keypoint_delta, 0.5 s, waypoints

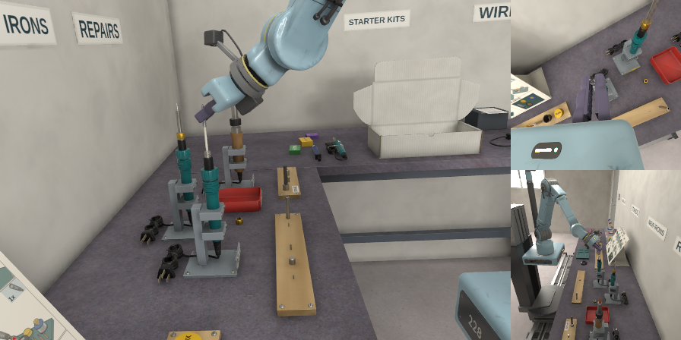R -92 110 658, -77 57 28, 34 0 94, 5. Base. Camera 404, -2 31 95, 100 7 0

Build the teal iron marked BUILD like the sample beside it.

R500513500502499505498499495 B500500500
